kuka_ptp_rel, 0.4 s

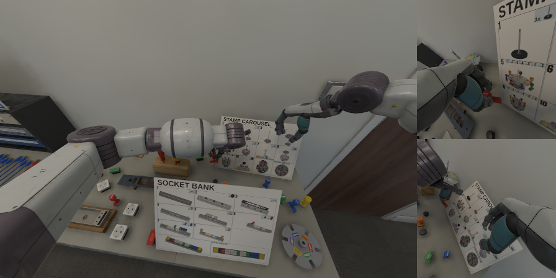R joints 142 76 -122 120 -98 49 -157, 637 -327 1084, -1 1 -100, 90 43 0, 35, tips 22 30 153, 34 86 155, 9 86 154. L joints 94 20 -90 103 41 -108 121, 687 -33 901, 1 -1 -100, -74 -67 -1, 16, tips 21 -39 153, 34 -74 155, 9 -76 154. Torso joints 487. Base. Head 0 42. Camera 195 0 1459, 74 0 -67, 0 -100 0

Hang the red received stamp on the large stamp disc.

R: PTP_REL {A1 -0.06, A2 -0.04, A3 -0.04, A4 -0.03, A5 -0.03, A6 -0.05, A7 0.02}
R: GRIP(35.9)
L: PTP_REL {A1 6.70, A2 5.17, A3 -6.74, A4 -3.09, A5 9.88, A6 2.56, A7 10.90}
L: GRIP(1.3)
